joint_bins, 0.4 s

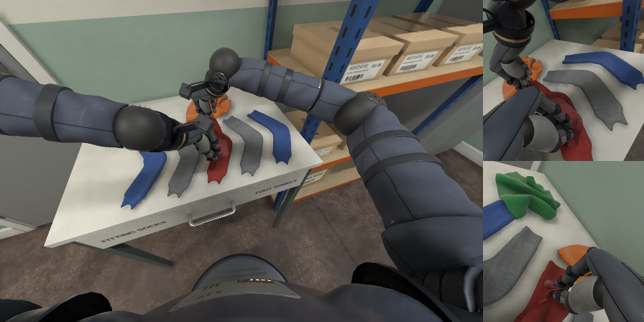R joints 88 14 -78 84 -113 68 -149, 589 76 878, 1 1 -100, 76 65 1, 0, tips 16 37 125, 22 50 126, 7 49 126, -12 47 121, -28 49 109. L joints -51 142 55 135 60 -44 105, 430 41 878, -4 -31 -95, -97 23 -3, 0, tips 15 -38 125, 22 -50 126, 5 -48 126, -12 -47 122, -28 -49 109. Torso joints 523. Base. Head -5 52. Camera 125 -7 1227, 61 -5 -79, -9 -100 0

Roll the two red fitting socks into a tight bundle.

120 130 123 131 120 121 132 0 128 128 128 128 128 128 128 128 128 128 128 128 128 128 128 113 130 125 130 103 125 142 0 128 128 128 128 128 128 128 128 128 128 128 128 128 128 128 128 128 128 128 128 128
